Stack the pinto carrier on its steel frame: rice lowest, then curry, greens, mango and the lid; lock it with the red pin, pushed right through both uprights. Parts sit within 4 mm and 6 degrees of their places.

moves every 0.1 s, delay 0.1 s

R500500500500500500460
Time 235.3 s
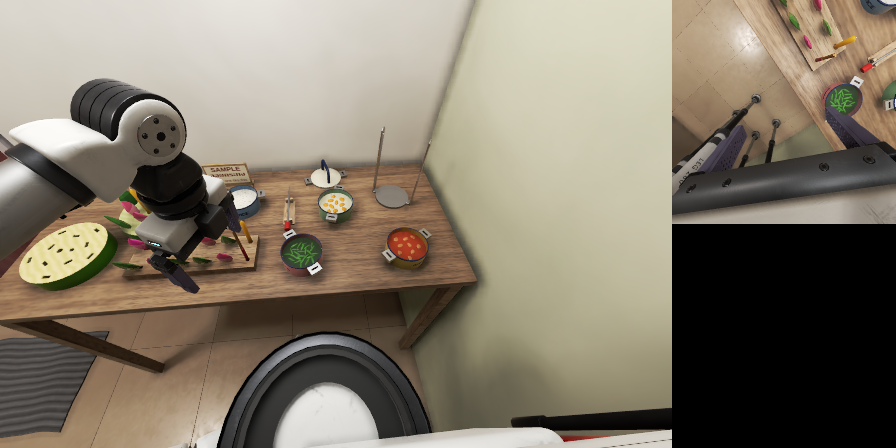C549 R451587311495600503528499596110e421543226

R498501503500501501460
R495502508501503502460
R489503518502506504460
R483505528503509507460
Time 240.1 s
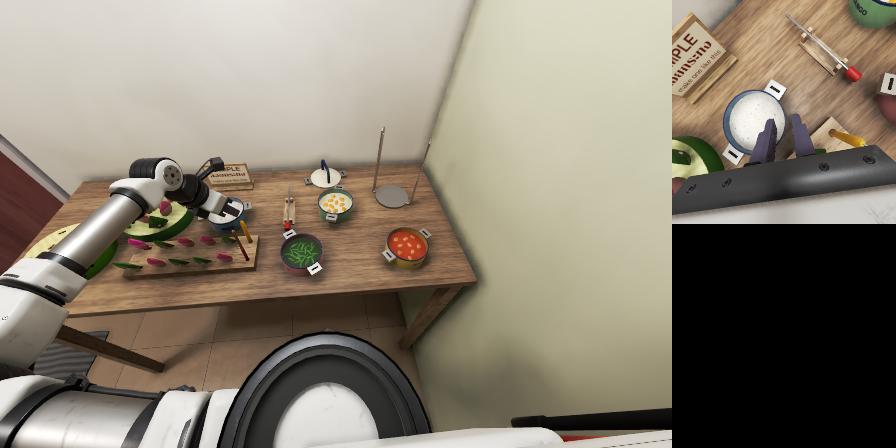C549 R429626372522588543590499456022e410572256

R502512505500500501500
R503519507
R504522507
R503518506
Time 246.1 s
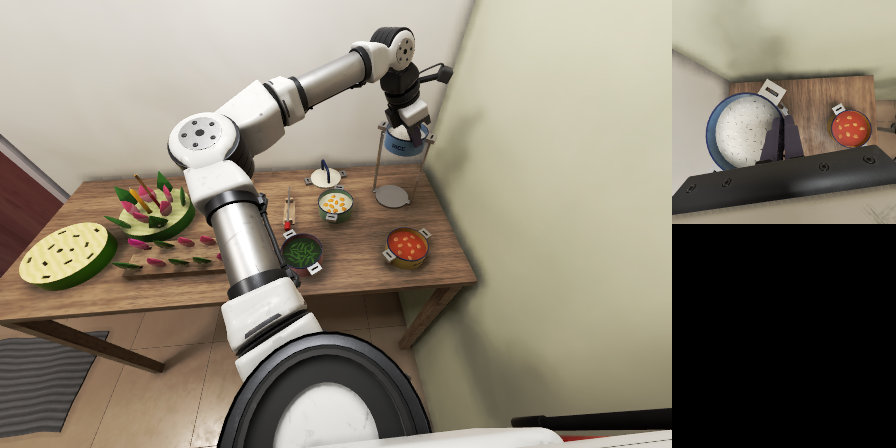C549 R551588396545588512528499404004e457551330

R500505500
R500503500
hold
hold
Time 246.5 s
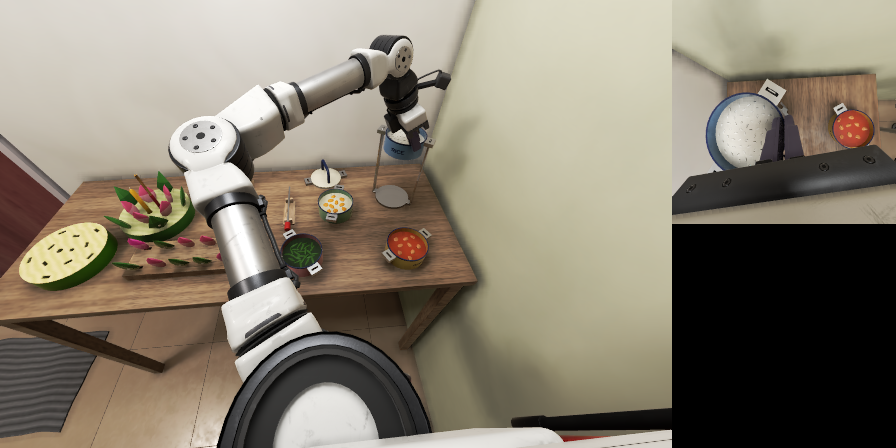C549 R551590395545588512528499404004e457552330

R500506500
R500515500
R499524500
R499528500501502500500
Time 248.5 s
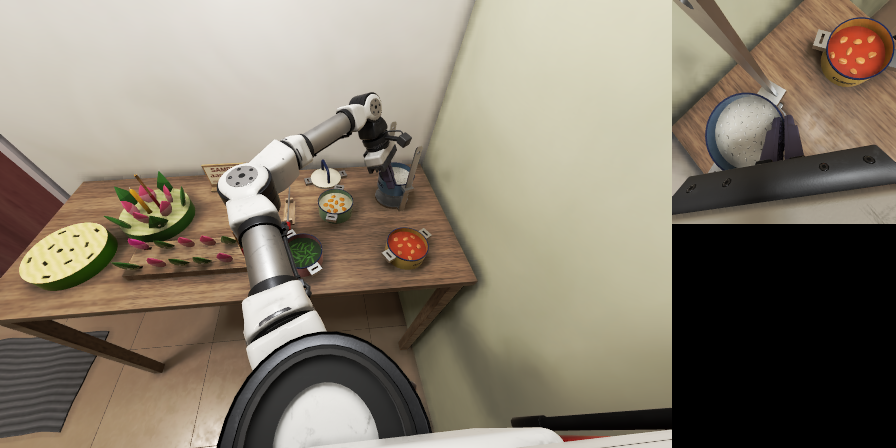C549 R542624396541588477454499411004e464577337

R494514503500514500500
R496512503500512500500
R497512502500508500500
R499513501
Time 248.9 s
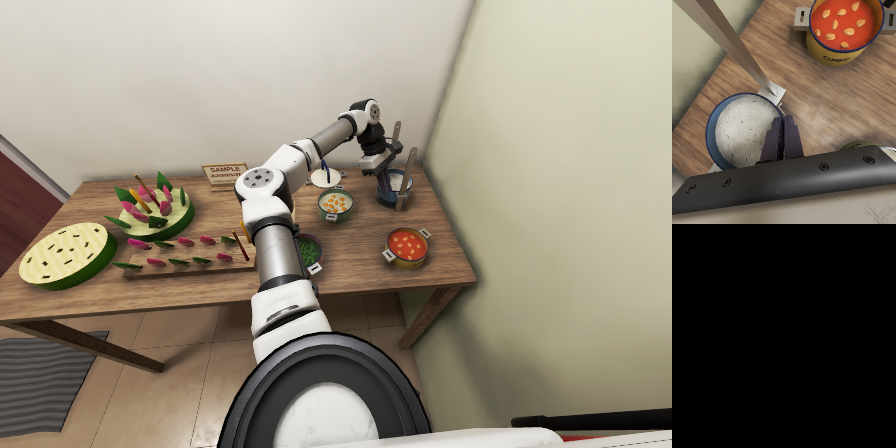C549 R540630397536588470438499422004e469580339

R499511500
R500507500
hold
hold
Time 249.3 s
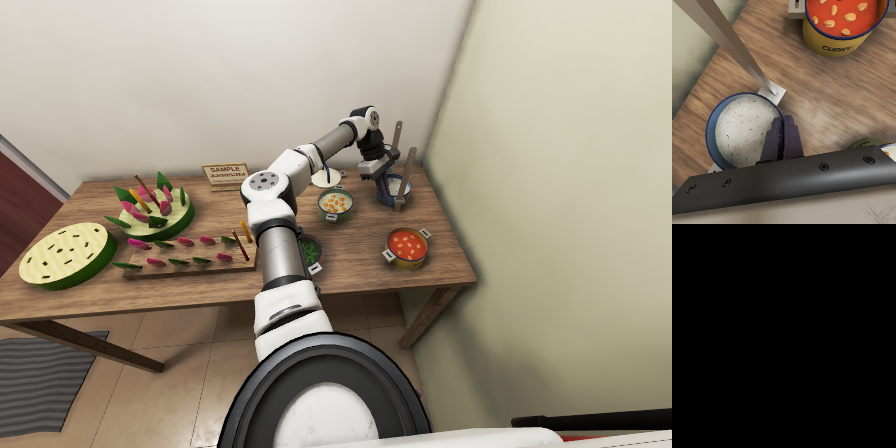C549 R539634397536588470437499423004e469581339

R500501500
R500502500
hold
hold
R500500500
hold
hold
hold
R500500500500500500516
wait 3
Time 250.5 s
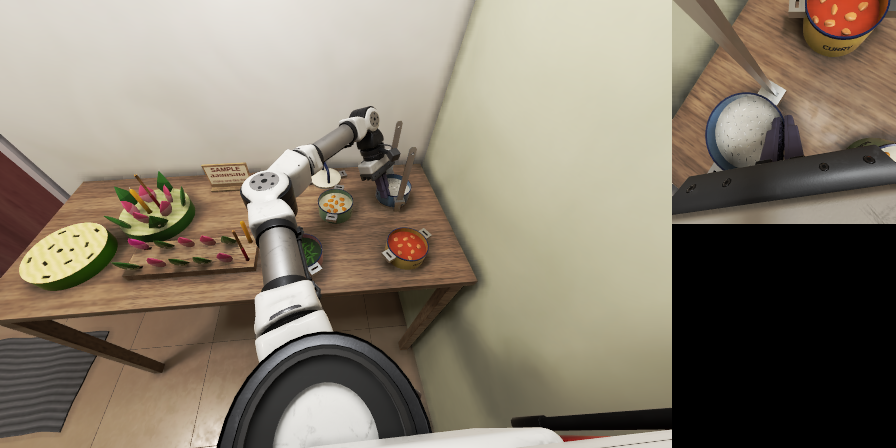C549 R539634397536588470437499423013e469581339

hold
hold
R499498501
R498494502
R496487503
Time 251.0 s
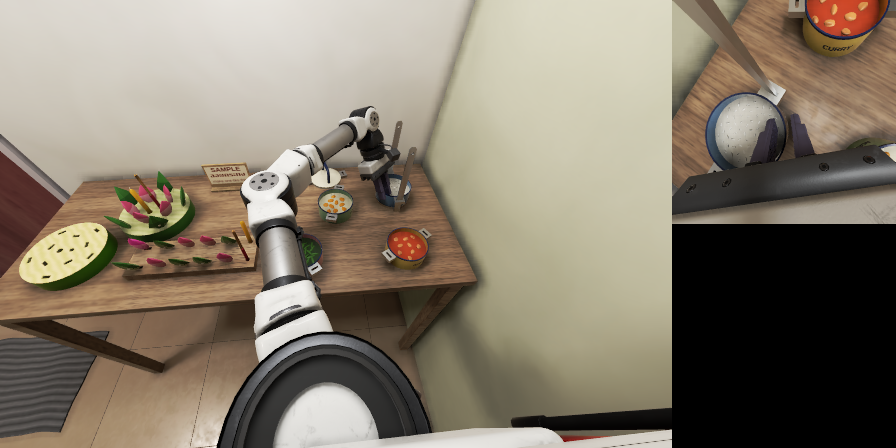C549 R539634397536588470437499423020e469581339

R494479503
R492476498500498500500
R489482485500494500500
R487490471500489500500
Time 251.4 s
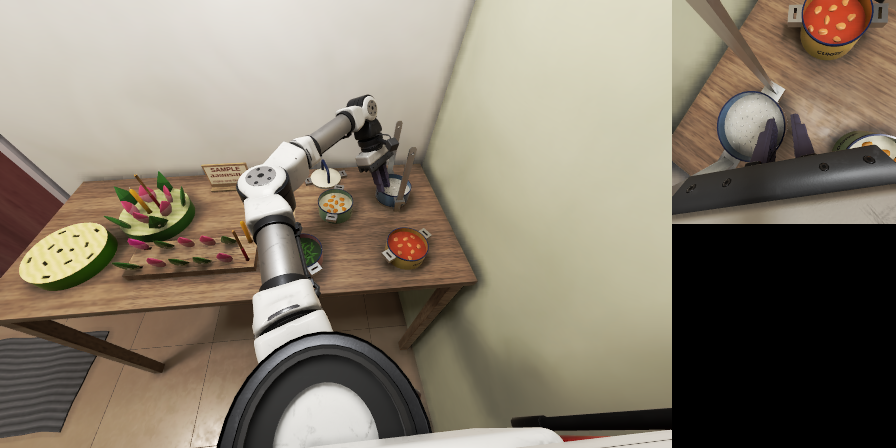C549 R536626397536588471438499421020e464577337

R490494460500485499500
R498497454500483499500
R510500453500483499500
R520504458500483499500
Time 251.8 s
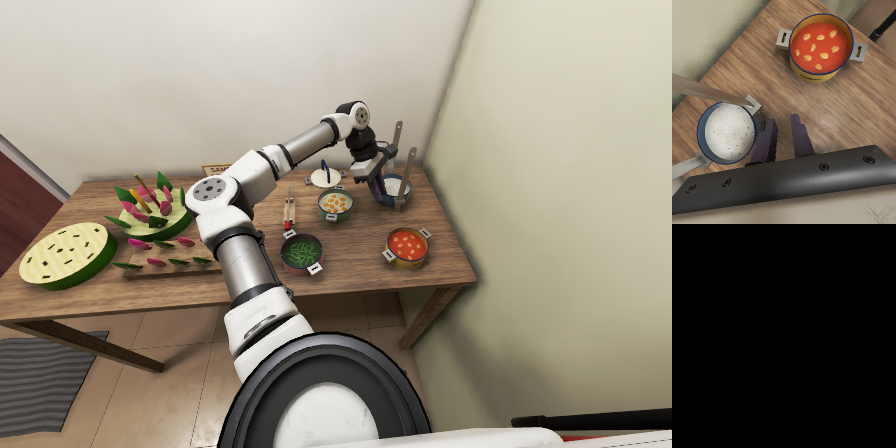C549 R534623380542588480457500410020e445577325

R529507465500484499500
R530509474500487499500
R524507484499491500500
R515504492499495500500
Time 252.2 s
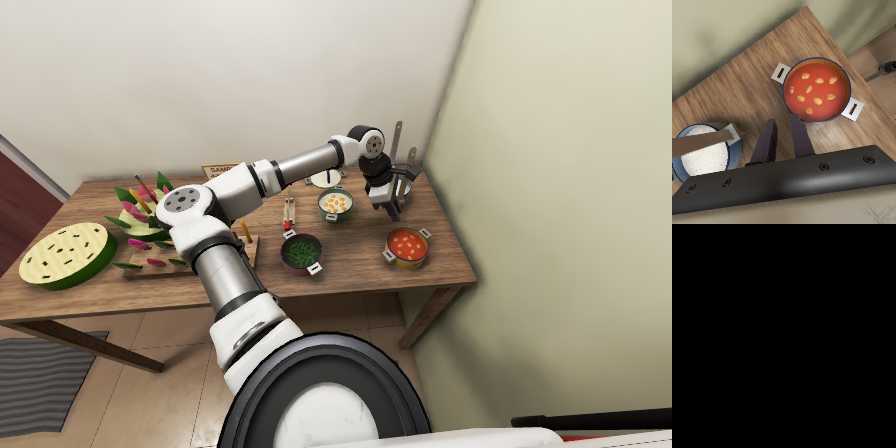C549 R545626367546588490477501403020e442577323

hold
hold
hold
R504505500
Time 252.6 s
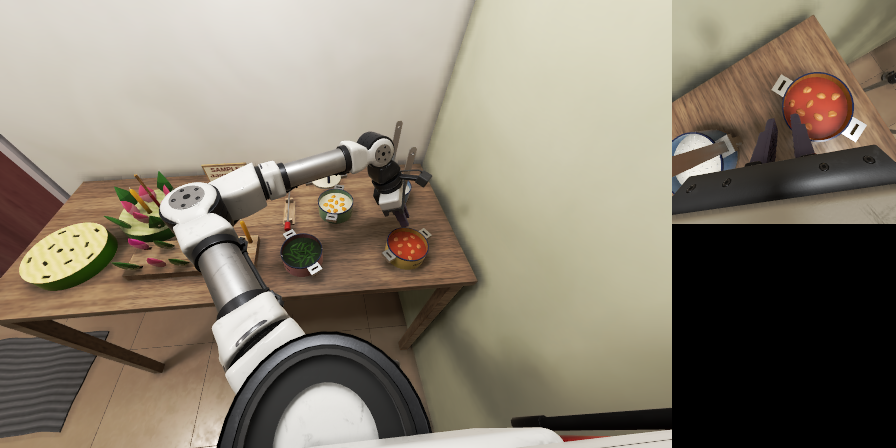C549 R548627365546588490480500402020e443577324

R508510499500499500500
R510516498
R508519498
R506517499
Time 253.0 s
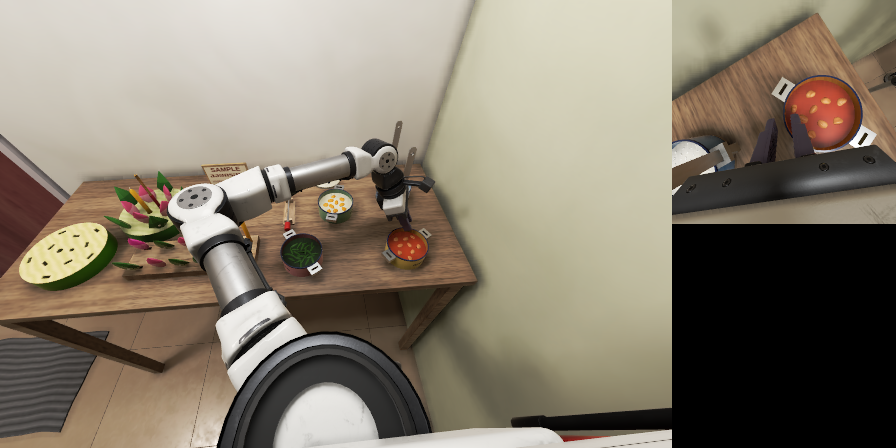C549 R551633365546588491481500402020e445579325

R503511500
R501505499
hold
R500500500
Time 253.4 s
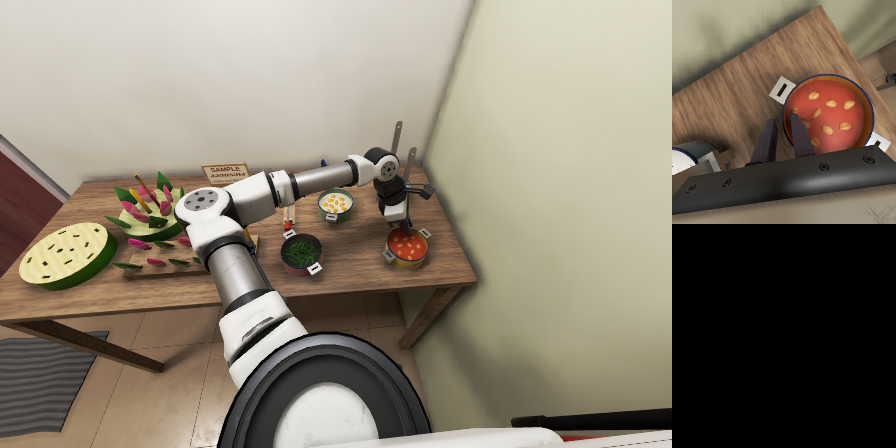C549 R552636365546588491481500402020e445581326

R500500501500500500480
hold
hold
hold
hold
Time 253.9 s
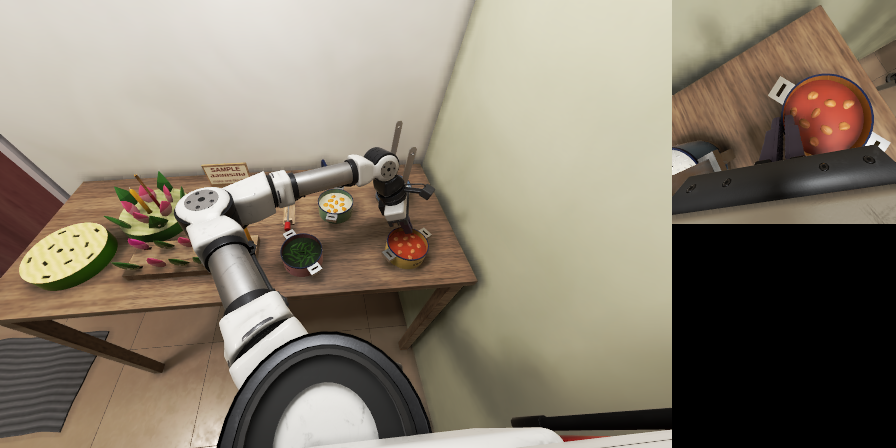C549 R552636365546588491481500402004e446581326

hold
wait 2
R500495499
R500489500
R496480502500498500500
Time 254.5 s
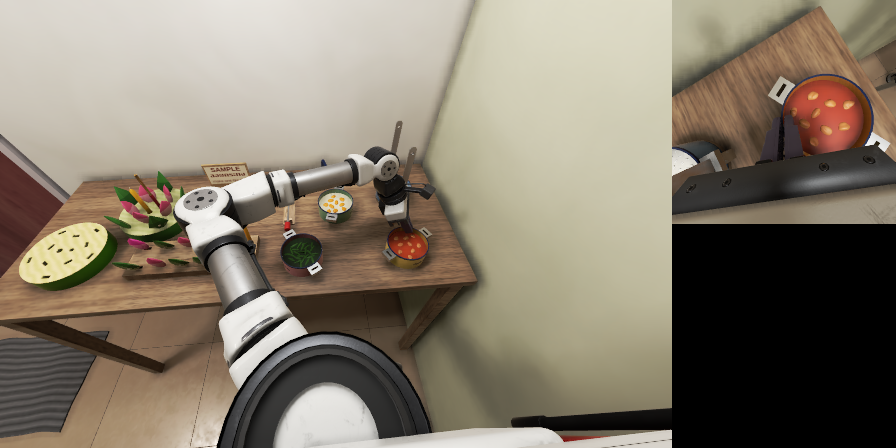C549 R552634365547588491481500402004e445580326

R489472504500495500500
R477468509500490500500
R467469514499486500500
R463470518499483500500
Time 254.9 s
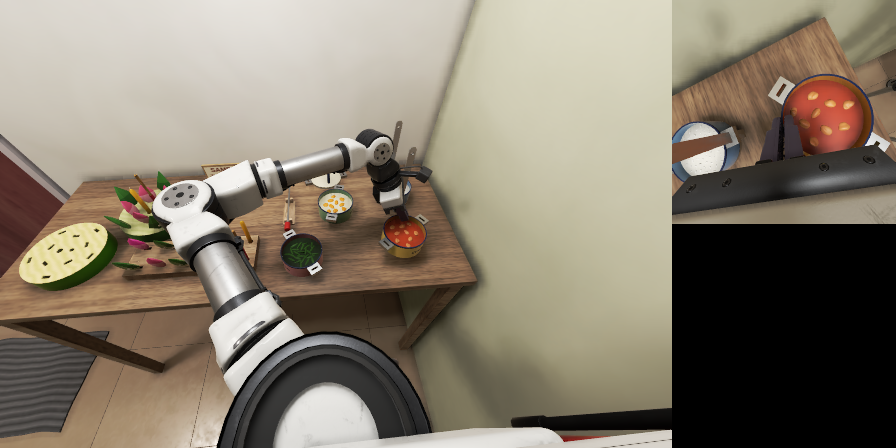C549 R543621368547588497494500400004e439573321

R462471521500482500500
R463472523500482500500
R465473525500482500500
R469473528500482500500
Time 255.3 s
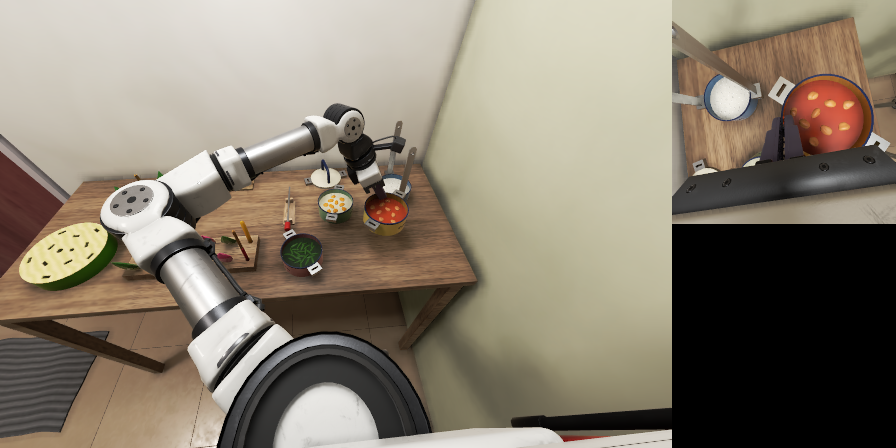C549 R528609378546588510521500402004e432566312

R473473530500482500500
R478473533500482500500
R482474535500482500500
R487474536500482500500
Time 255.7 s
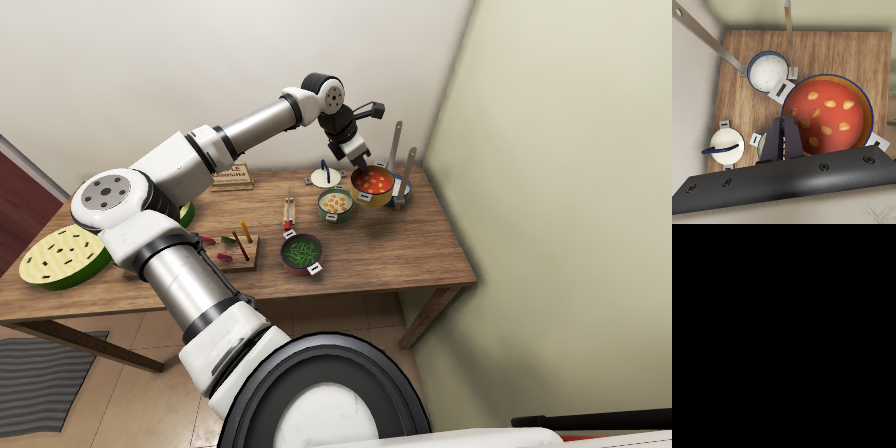C549 R517598392542588522546500411004e433558312

R492474536500483500500
R497474536500483500500
R502475534500483500500
R507478529501484500500
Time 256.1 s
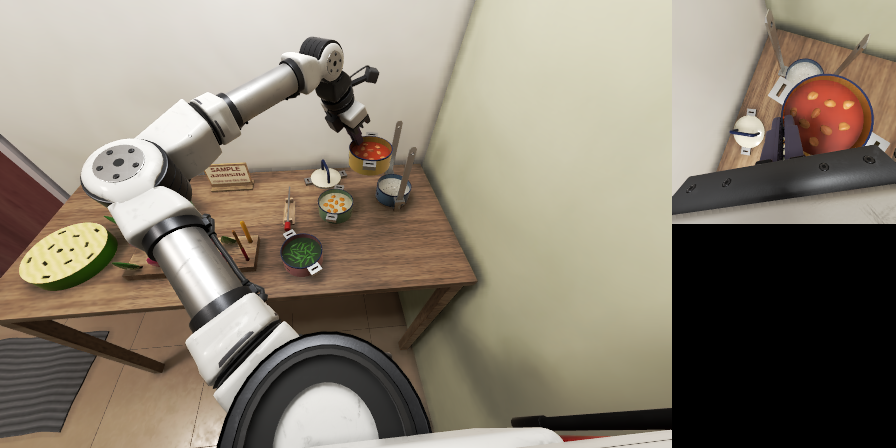C549 R515588407535588531567499426004e441550317

R510481523501487500500
R509487515500491500500
R506492509500494500500
hold
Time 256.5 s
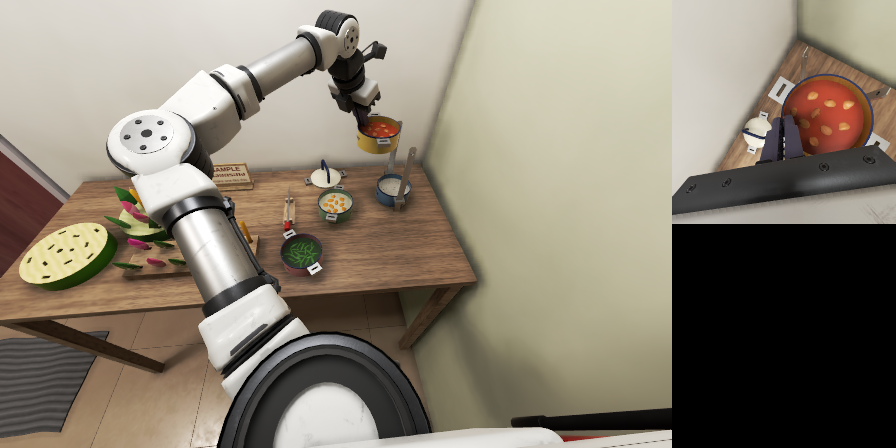C549 R519582414530588536578500437004e448545321

R501498501
hold
hold
R506500499
R513501497
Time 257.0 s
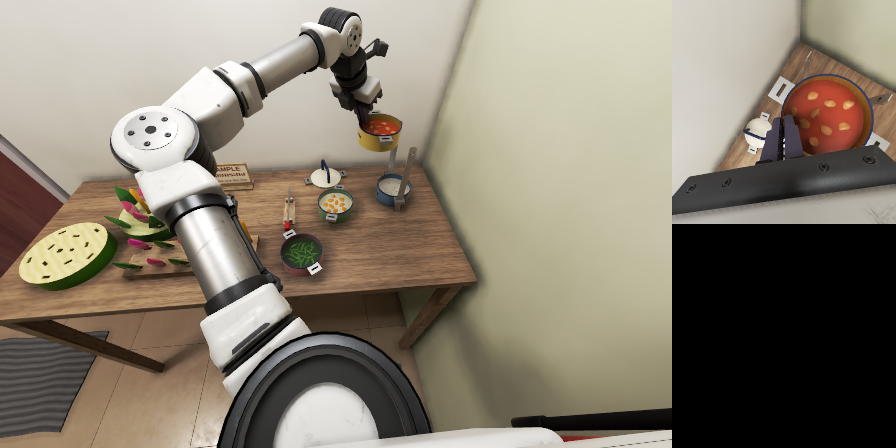C549 R520582415530588536578500437004e448545321

R525502496500499500500
R533503496
R534502499
R528502503
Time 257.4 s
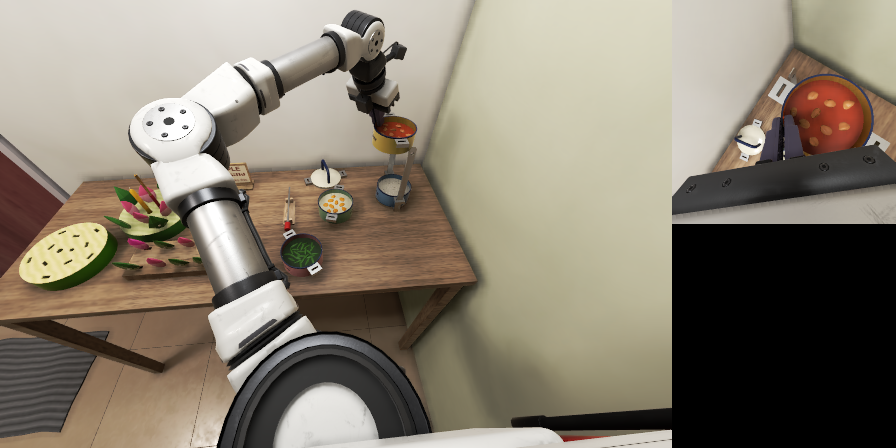C549 R532583414529588537578500438004e454543325

R518503507
R510505508
R504506505
R501507501
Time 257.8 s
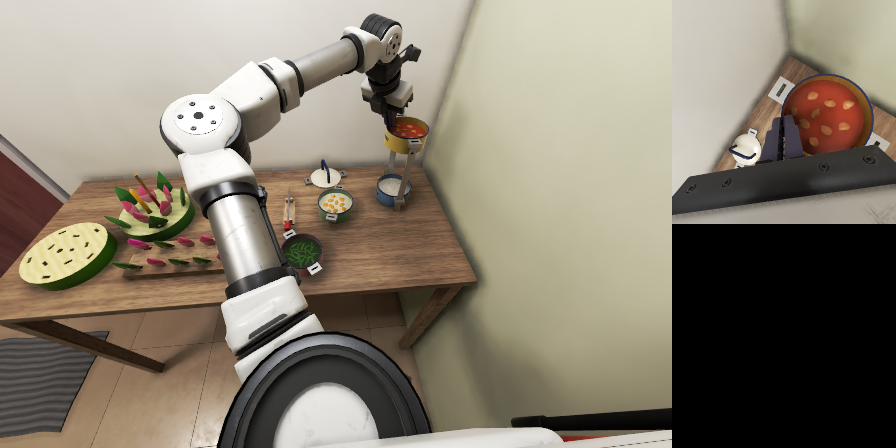C549 R538585416529588537578500438004e459544328

R500508500
R500508500
R500506500
R500505500
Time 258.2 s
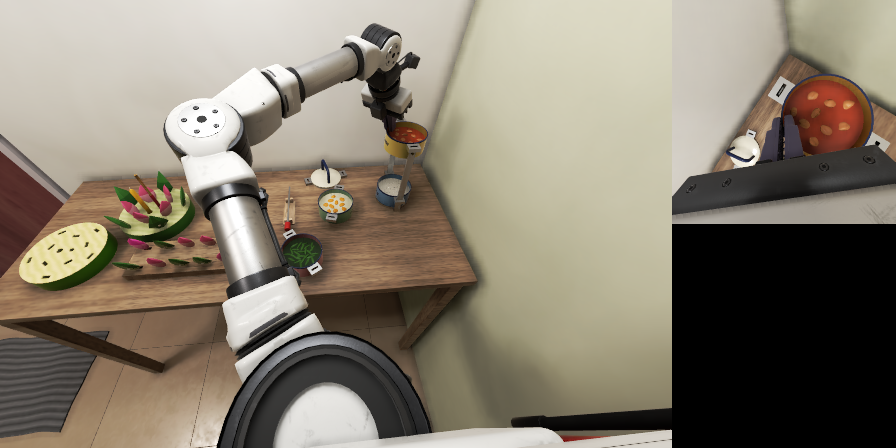C549 R538589416529588537578500438004e459546329

hold
hold
hold
R500506499
R499514499
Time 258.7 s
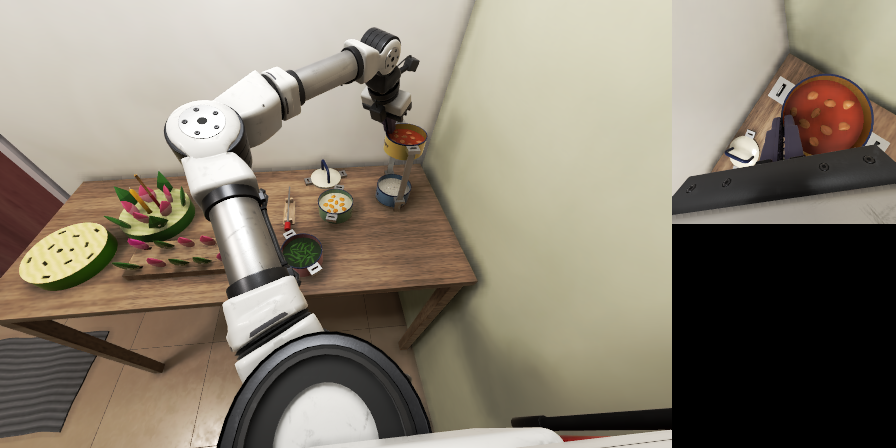C549 R538590417529588537578500438004e458547329

R499527500
R500535500
R500541500
R500541499
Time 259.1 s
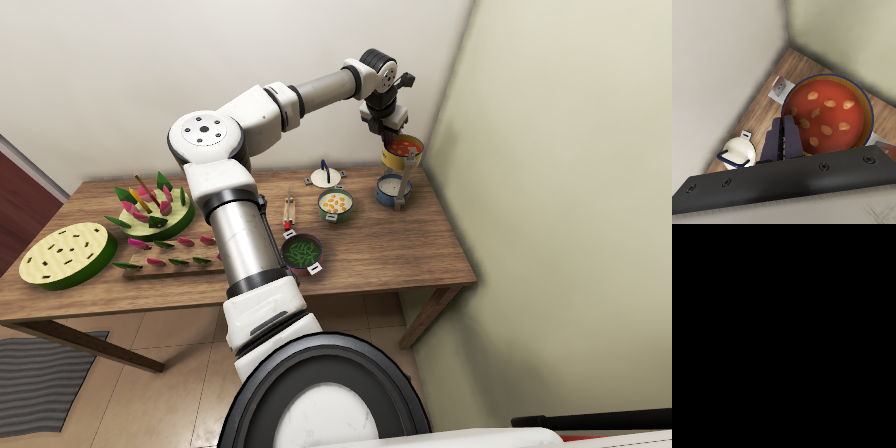C549 R537602417529588537578500438004e457553330

R500539499
R500535500
R500527500
R500518500
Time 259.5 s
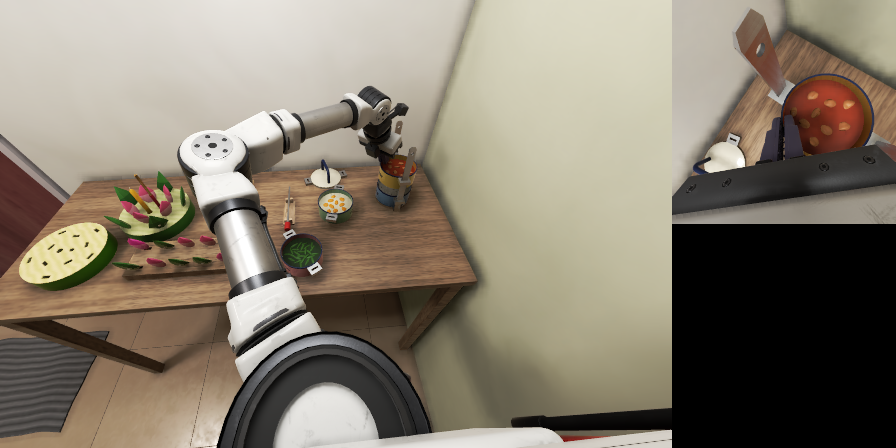C549 R537618417529588537578500438004e456559331

R500510499
R500506499
hold
hold
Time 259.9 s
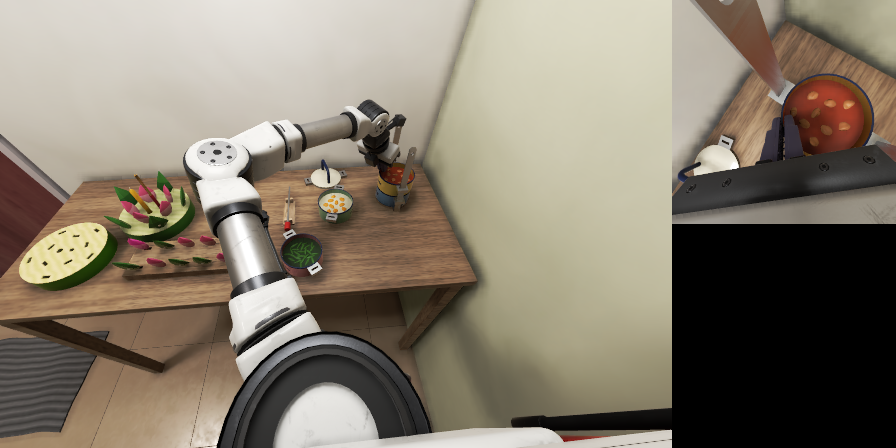C549 R538622416529588537578500438004e456561331

R500500500
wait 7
R500500500500500500516
hold
hold
hold
R500499500
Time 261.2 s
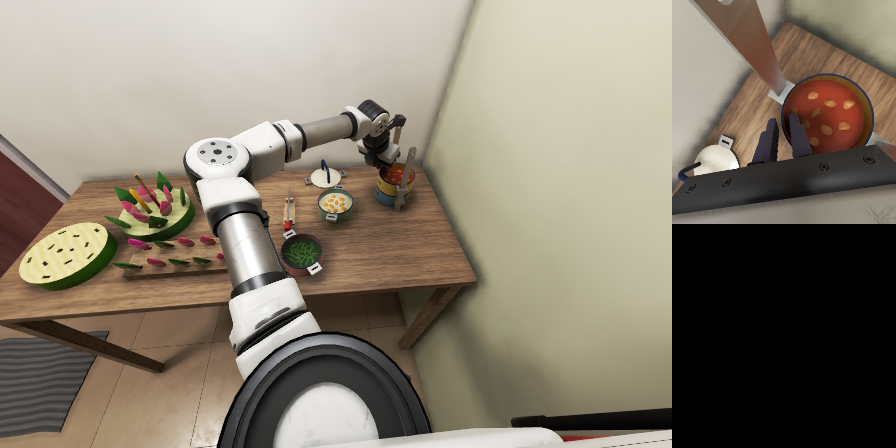C549 R538622416529588537578500438020e456561331

R498493498
R496486495
R493477491
R488474485
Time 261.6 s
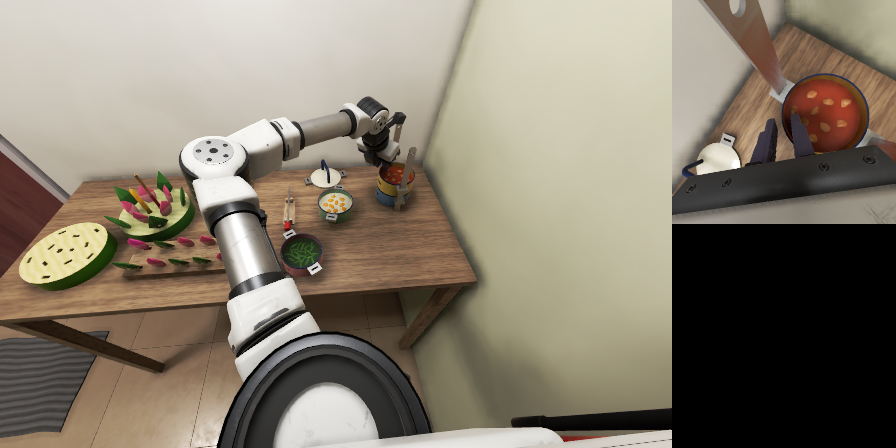C549 R536618415529588537578500438020e454558329

R480482474501502499500
R474493464502503498500
R471501457502504497500
R471505454502505497524
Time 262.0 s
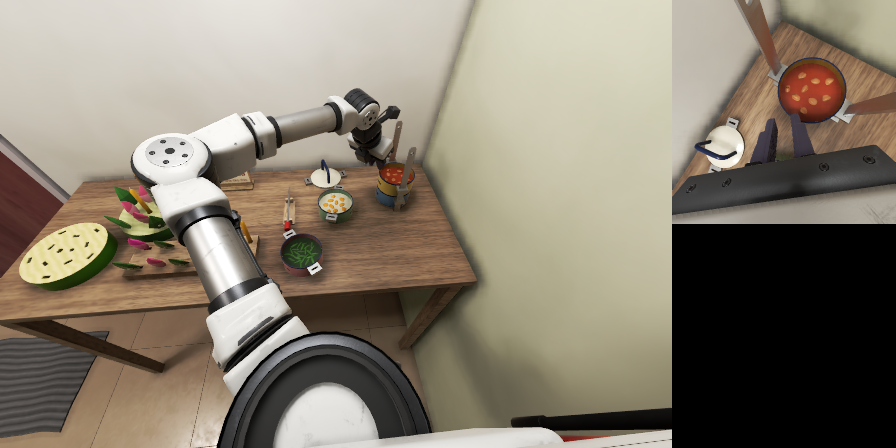C549 R528612403532587538577500436020e439554317

R471508452502505497500
R472509452502505497500
R472509453503505497500
R471509453502504497500
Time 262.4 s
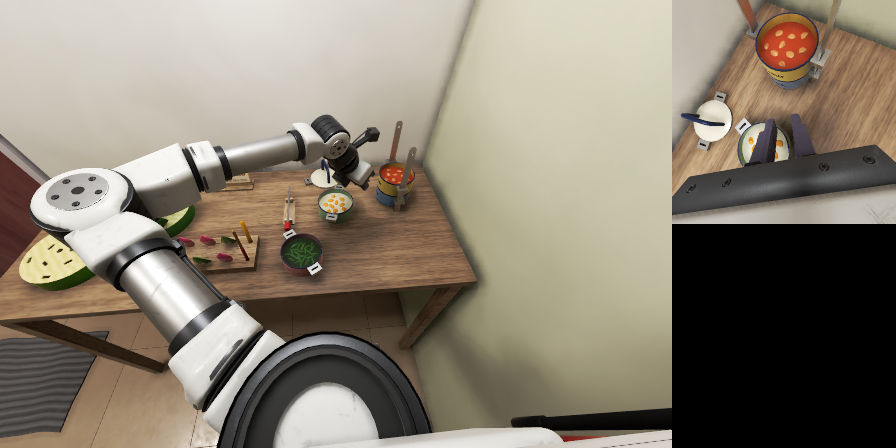C549 R516615382538584539572500431036e423557297

R471508452502504497500
R472508452502505497500
R472509452502505497500
R471510453502505496500
